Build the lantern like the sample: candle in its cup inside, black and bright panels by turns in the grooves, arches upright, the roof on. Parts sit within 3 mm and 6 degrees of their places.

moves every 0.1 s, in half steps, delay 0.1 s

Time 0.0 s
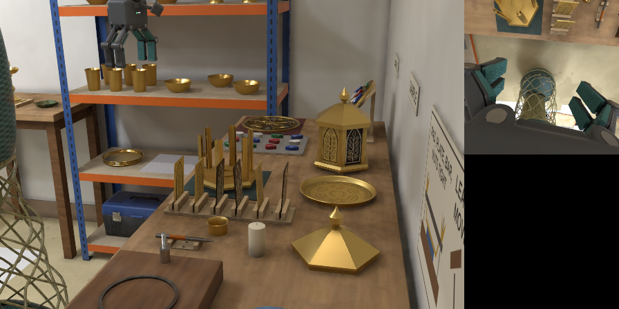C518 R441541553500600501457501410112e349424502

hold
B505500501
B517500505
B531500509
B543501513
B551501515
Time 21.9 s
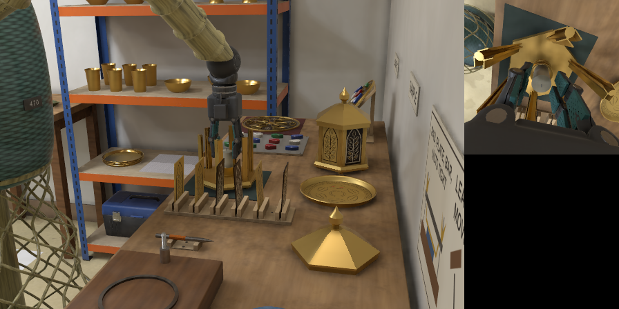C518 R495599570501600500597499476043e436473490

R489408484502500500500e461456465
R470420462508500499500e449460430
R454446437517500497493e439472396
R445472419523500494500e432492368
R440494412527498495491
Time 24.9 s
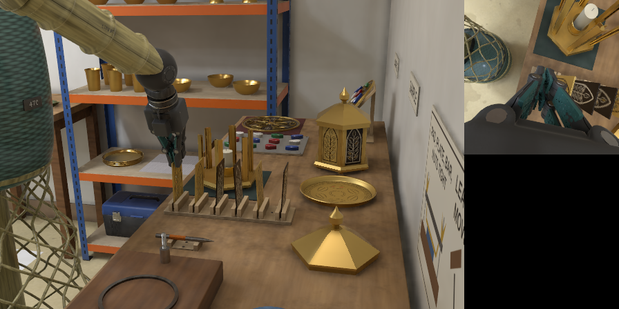C518 R467591529509592538597500476002e396478425

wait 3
R500478500
R500454500e481488493
R498428500e469480491
R500410502e465470494
R503400507500508500500e463458504
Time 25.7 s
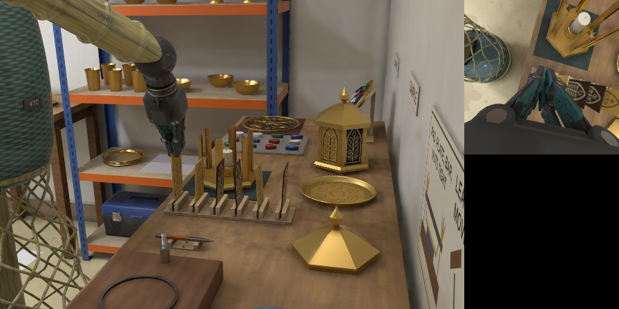C518 R467582529510592538597500476002e392475424

R506400513500520500500e467446516
R510416524500528500500
R516432537500532500500
R522454549500536500500
R526468557500536500500
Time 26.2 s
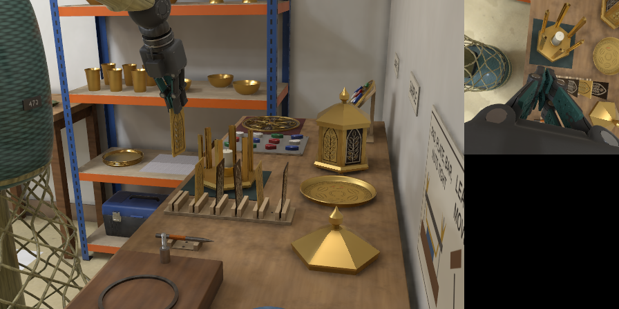C518 R469558534516592536591500458002e385460430

R528480562500536498500e520430593
R528490562498536498500e522432603
R527496564498536498500
R527498566500536500500
R527496566500536500500
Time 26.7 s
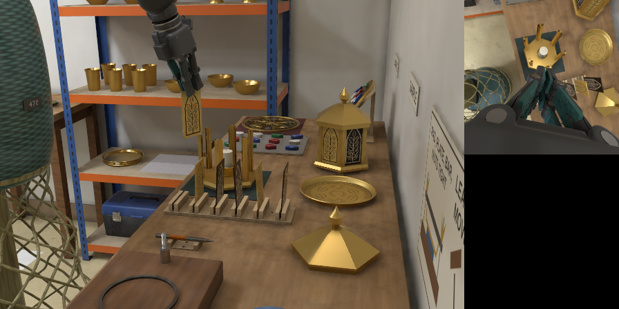C518 R476554550528592528571500430002e390441457

R527498564500536498500
R527498564500536498500
R529496566500536498500e507464633
R530498570498534498500e509476632
R532500573500530500500e510486626
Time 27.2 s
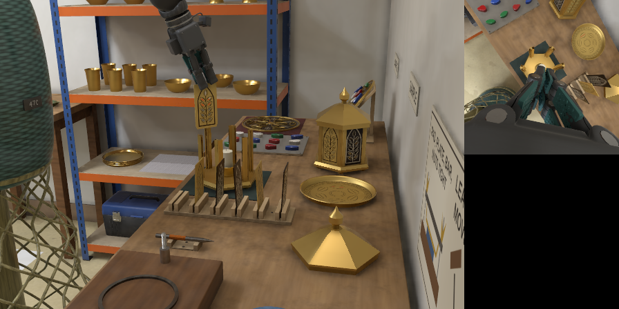C518 R484554568535592517544500410002e393428493

R527502566500520500500e513498598
R521504552500510498500e513504563
R513508533
R507508517
R503506507500500500500
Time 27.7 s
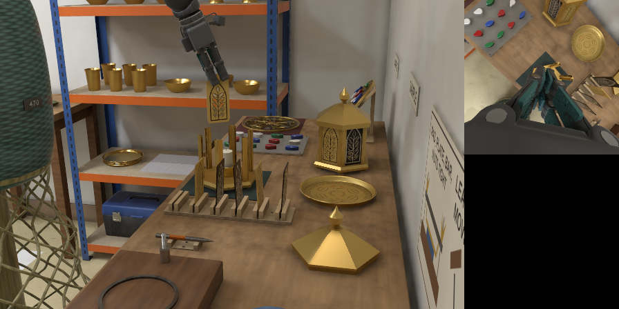C518 R490555584538592511528500404002e396427516

hold
R500498500
hold
hold
hold
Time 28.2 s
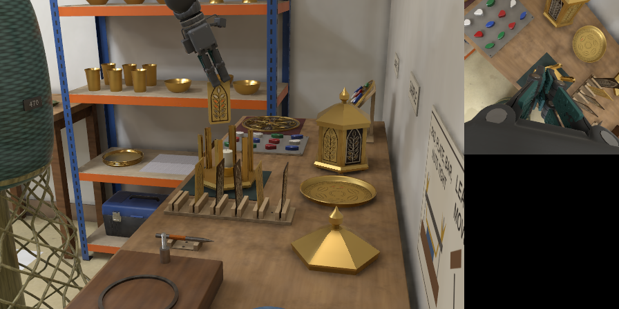C518 R491556585538592511528500404002e397427517

Re506504489
Re515510470
Re522518457
Re525522452
R500500500e527524450
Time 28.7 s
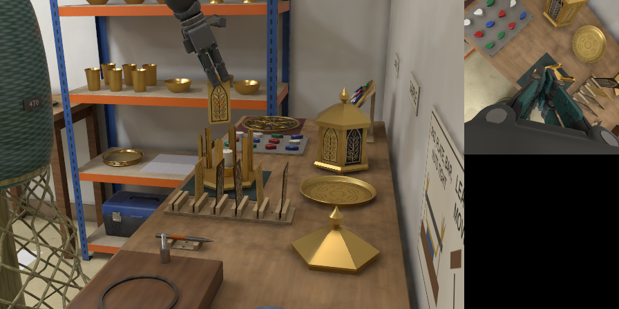C518 R491556585538592511528500404002e400429512

Re527528448
R500502500e529532448
Re530534446
Re532536447
R498500502e532540447
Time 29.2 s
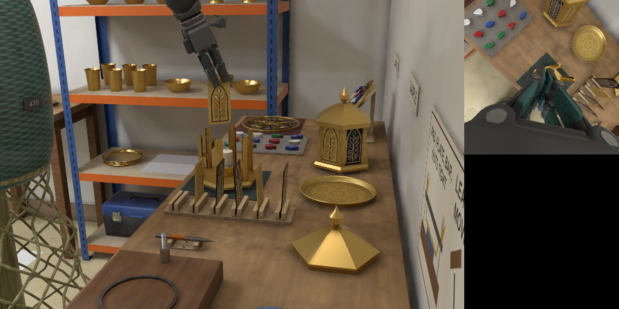C518 R491556585538592511528500404002e407437498

Re529542450
R498504500502500500500
R498510500504500501500e509516483
R498512500e507508493
R500516500e508506501
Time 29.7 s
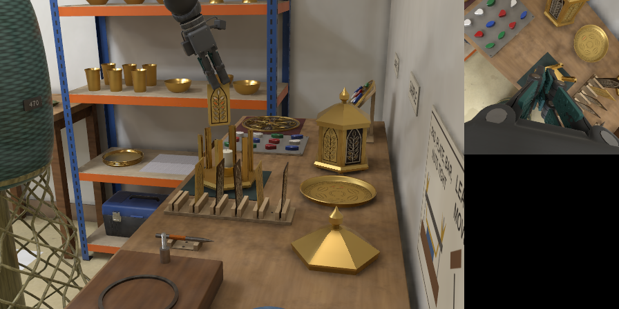C518 R490557585538592512528501404002e413445488

R500526500e508506510
R500534502e512508512
R498542502e516510515
R498550500e517512517
R500558500e521516522
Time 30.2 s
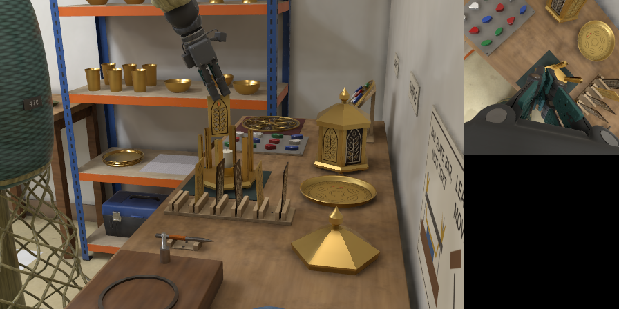C518 R490566585538592512528501404002e416447490

R502558500e521516522
R500556500e520516524
R498554500e521516522
R498548500e519516520
R500538502e515514517
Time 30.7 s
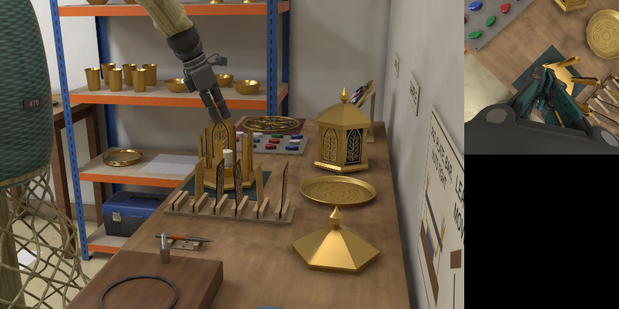C518 R490582585538592513528502404002e422452496

R500526500e510510512
R500514500e505506507
R498506500e501502504
Re502500502
hold
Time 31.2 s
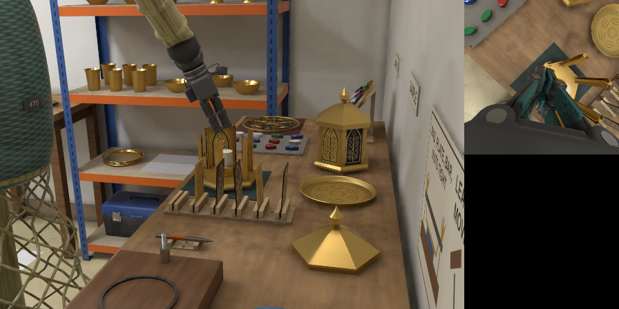C518 R491587585538592513528502404002e424454499

hold
R500502500500500500524
hold
hold
hold
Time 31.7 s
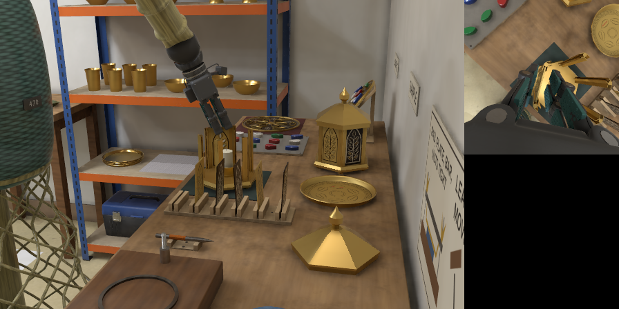C518 R490587585538592513528502404030e425454499

R500498500
R497482493
R497466485500498500500e482488473
R492462462500490500500e476490441
R486468439500482500500e471498412
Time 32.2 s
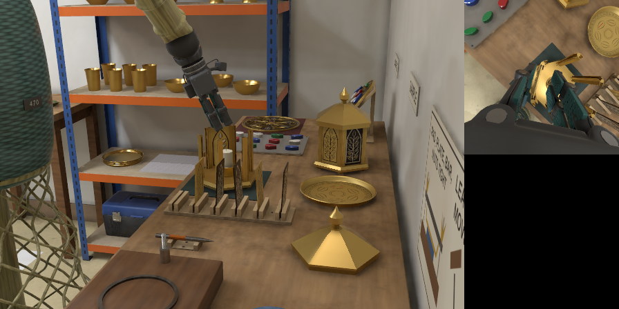C518 R490583583538592513530501405030e423453496

R487482433500474500500e475510400
R488494439500466500500e481526399
R489500445498464502500e485536402
R487502447498464502500e483542402
R489500447500466500500e480546403
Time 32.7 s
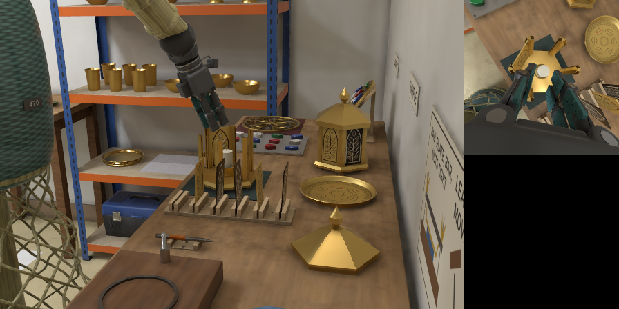C518 R487579566533592522555500417030e417456471

R489500445500466500500
R487500447500464502500
R489500447500464502500
R489502447500464502500
R487502447500464502500e475562423
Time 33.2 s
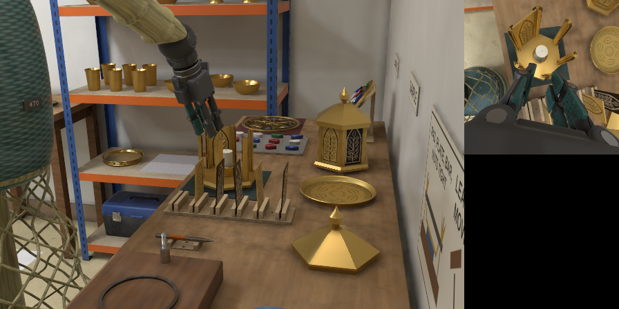C518 R484579551524592532579500439030e411470446

R489500447500464500500e474562428
R489500447500464500500e473558436
R488504443498466500500e472554442
R486508439498466500500
R488514443500476502500
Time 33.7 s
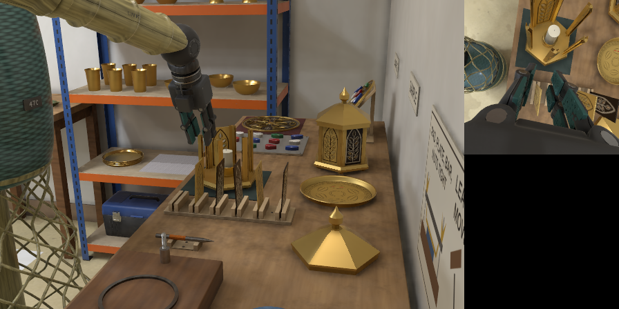C518 R481580535513592537595500468030e403486427

R490520454500488502500
R495522471500494500500
R498518487
R501512496
R500504500
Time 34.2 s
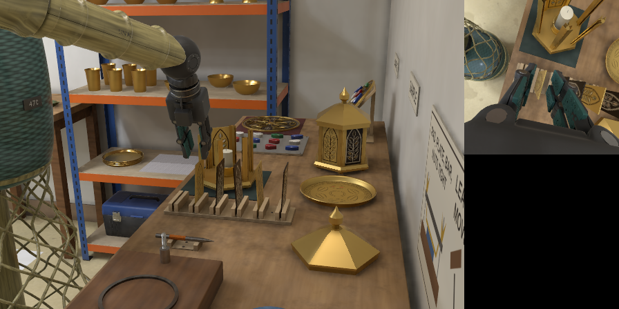C518 R479585526509592538597500477030e398493419

hold
hold
R500512500498502500500e504508501
R502524498
R502528500500502502500
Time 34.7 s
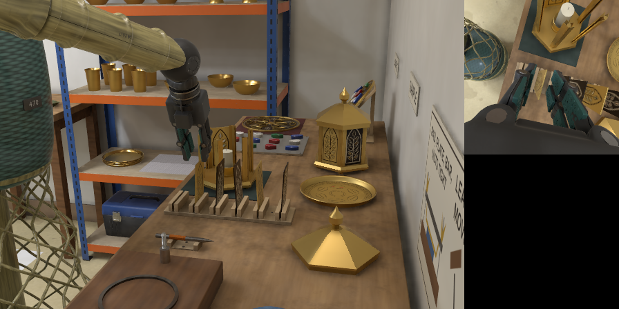C518 R479587526510592537597500476030e398493419

R500522500
R500512502500500500500
hold
hold
R500498500500500500470
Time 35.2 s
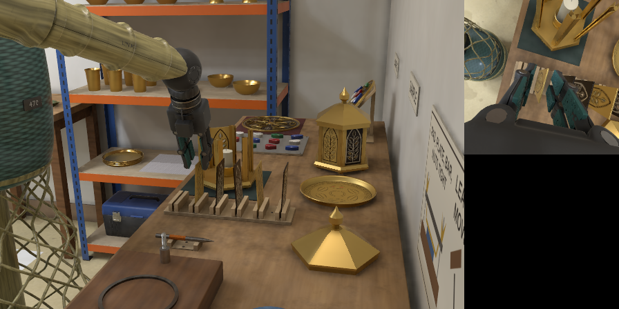C518 R480591526509592538597500476030e400495419

hold
hold
R500500502
hold
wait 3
R500478500
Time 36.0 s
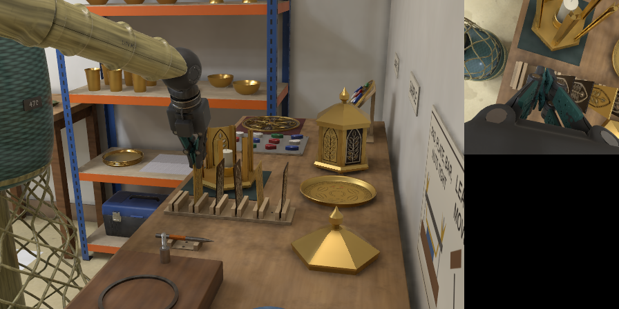C518 R479590526509592537597500476002e400495419

R500452502
R500424502e482472499
R500408502500496500500e478470498
R502410502500484500500e486480500
R501426506500472500500e498494502
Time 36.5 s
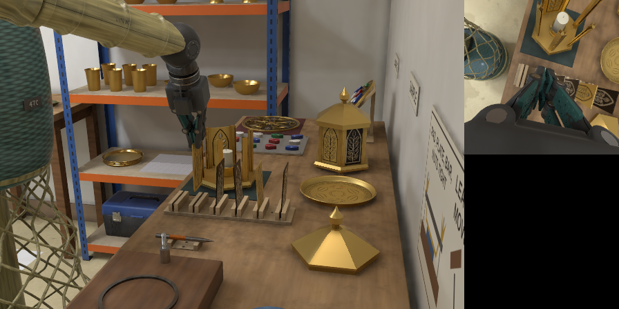C518 R479576526509592538597500477002e396489419

R502442511500466500500e511504506
R503454517500464500500
R502460523500462500500
R503462529500462502500
R504470535500462502500
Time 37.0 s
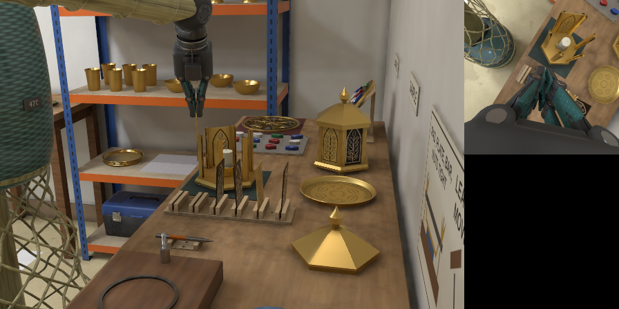C518 R480560529498592538600500508002e399489422

R505476540502462500500
R507484542502462500500e545514532
R507488544500464500500e548514537
R508494546500464500500
R508498548500462500500
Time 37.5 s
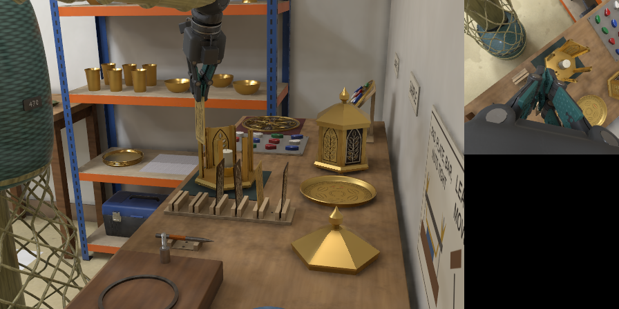C518 R481554540484592535591500542002e410491431

R506500548500462500500
R506502548500464500500
R507502552500472500500e544512548
R509504552500480500500
R507508540500490500500
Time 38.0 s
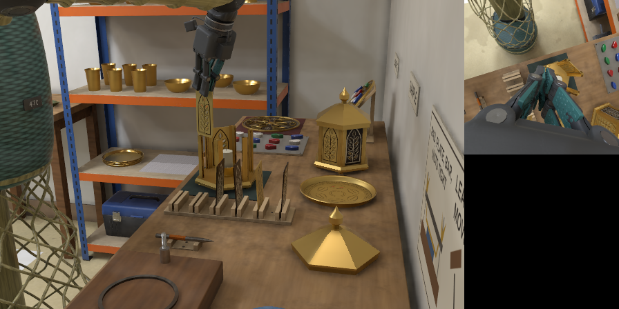C518 R483554553473592528572500569002e423493444

R502512525
R500508510
hold
hold
hold
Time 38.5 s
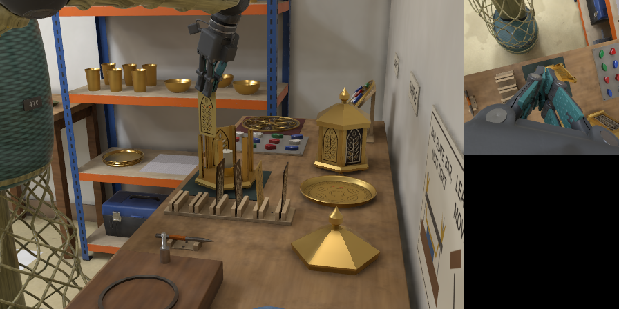C518 R484556559472592526569500572002e427494449

R500498498502498498500
R501500494
R501508496502500498500
R500516500
R500524502
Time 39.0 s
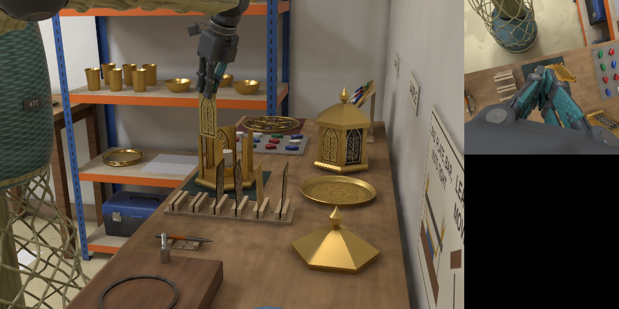C518 R484558558473592528569498573002e426495447

R500534500e508522499
R500544500
R500552500
R500556502
R500558502e510530500
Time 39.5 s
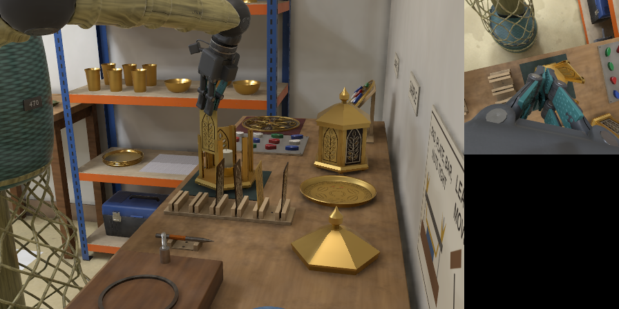C518 R484569558473592528569499573002e428500447

R500558502e510534500
R502556500
R502548500
R500538502
R500524502
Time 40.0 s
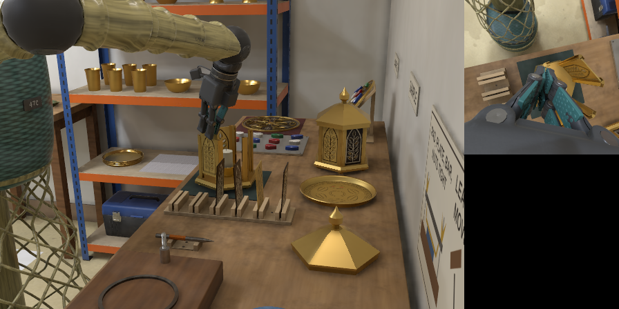C518 R484584558472592528569499572002e430508447

R502514500
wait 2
R500500502
hold
R500500502500498500524
hold
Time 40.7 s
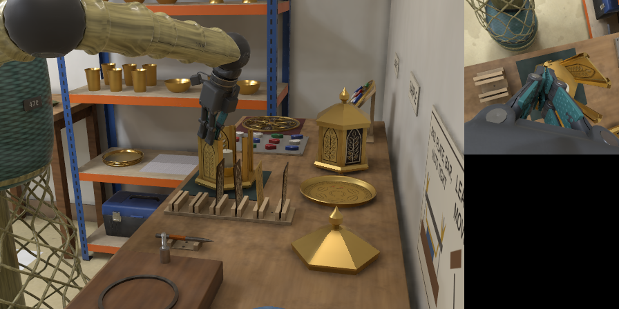C518 R484587558473592527569499572002e431509447

hold
hold
R500496498
R501480492e494498491
R503464484500504500500
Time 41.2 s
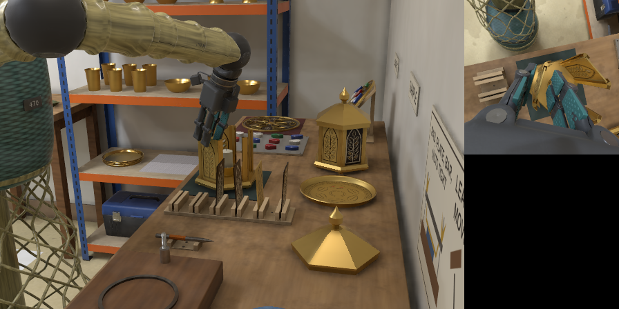C518 R484587558472592527568499573030e431509447

R505464470500516500500
R507472459500526500500
R507484459500534500500
R507492463500536500500e468490464
R508496467500536500500
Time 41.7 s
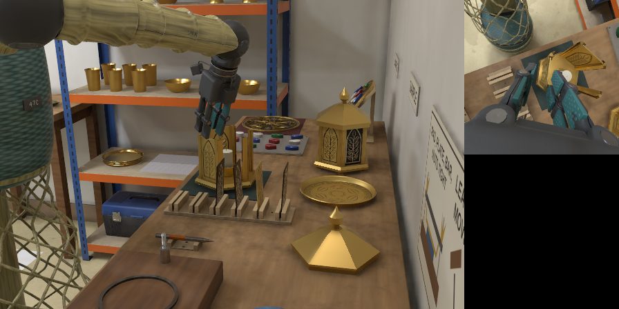C518 R486579550478592532580499560030e424504440

R508498467500538500500
R506500467500538502500
R506500465500536500500
R508500467500536500500e468488472
R506500467500538500500e470492474
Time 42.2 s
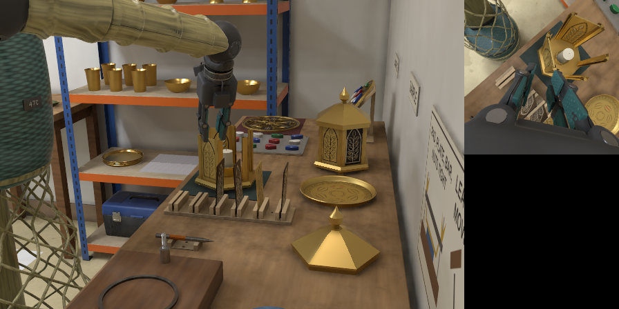C518 R488579541489592538596499529030e415500431

R506502465500538500500
R506502465500536500500
R508502467500536500500
R508508465498536500500
R507514461498530500500
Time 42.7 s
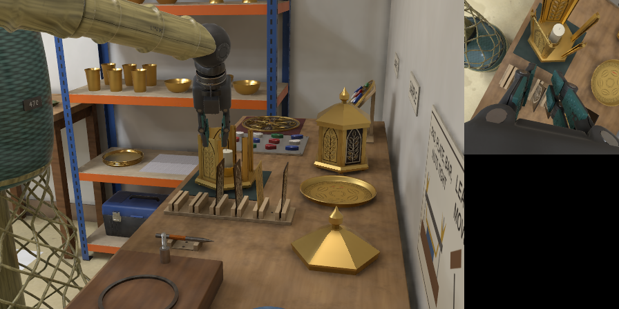C518 R490579531503592540600500494030e407496425

R507520461500522502500e481502482
R505522472500512500500e490514486
R502522488
R500514498
hold
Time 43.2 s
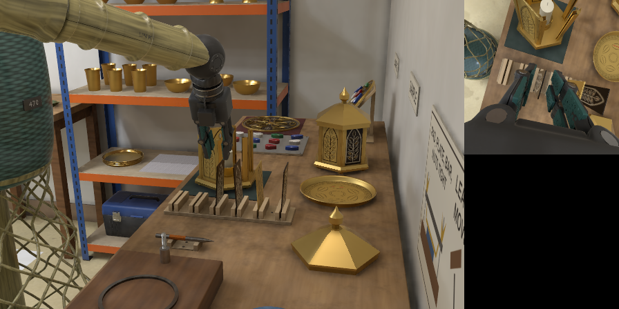C518 R492585523509592538597500477030e403496422

hold
hold
R498512500500502502500
R496524501
R496526501
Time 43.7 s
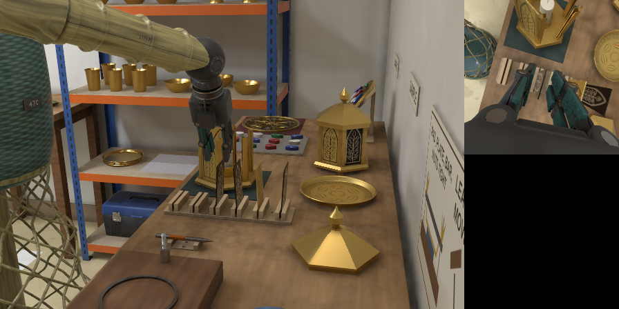C518 R491586523509592538597500477030e403497422

R498520502
R500510502
hold
R500500500
R500500500500500500470
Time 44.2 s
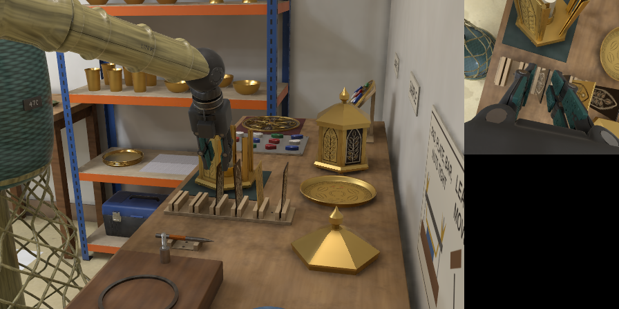C518 R491590523509592538597501476030e404498422

hold
hold
hold
hold
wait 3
R498478500
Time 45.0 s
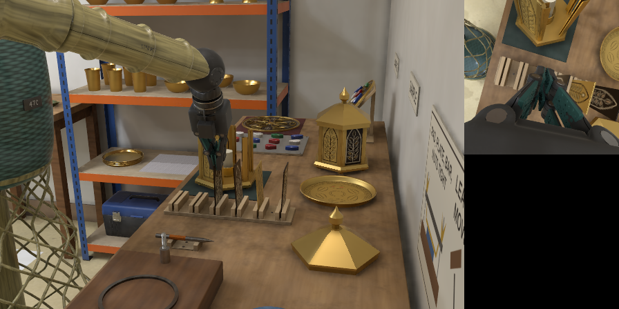C518 R491591523509592538597501476002e404498422

R498452502e488482498
R500424502e484472499
R500408502e480462500
R499396506e479456504
R497396518e484456509
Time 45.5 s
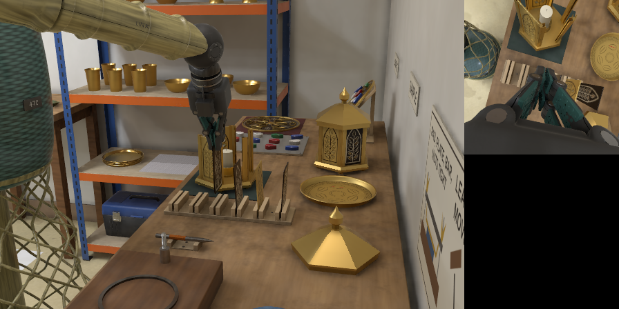C518 R491576523509592538597501476002e401492422

R493410541e497456520
R489426565e511454532
R485452587e523458543
R481474598e532464550
R478492604500500498500e537470553
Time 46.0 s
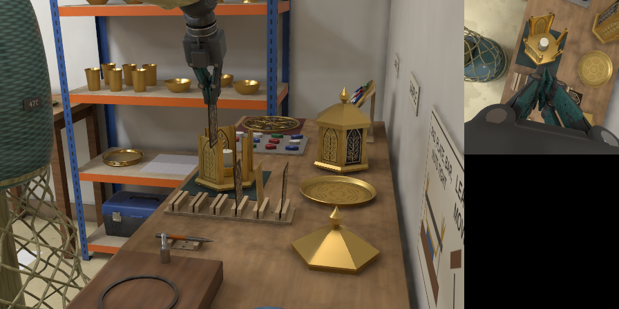C518 R488554536509592538597501476002e401480429

R480498604e539472558
R480500602e540474562
R481502596500500500500e538476561
R484502578e531480552
R486506558e523486541
